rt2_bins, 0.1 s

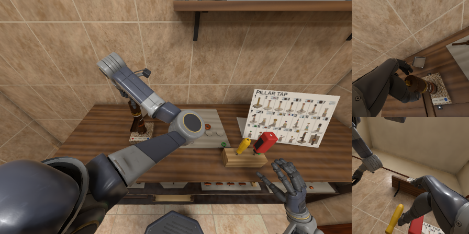R 377 -237 175, 70 71 7, -12 2 99, 96, tips 15 -12 123, 21 106 124, 4 106 125, -13 107 122, -28 104 102. L 501 375 255, -5 -2 -100, -85 -53 5, 59, tips 17 -8 125, 24 -83 125, 7 -82 125, -10 -41 66, -22 -39 60. Base. Head 18 44. Camera 111 25 613, 68 22 -70, 31 -95 0

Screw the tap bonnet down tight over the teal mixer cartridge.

0 128 128 128 128 128 128 0 128 128 128 128 128 128 128 128 128 128 128 128 128 128 128 127 128 129 129 126 140 101 129 126 128 128 128 128 128 128 128 128 128 128 128 128 128 128 128 128 128 128
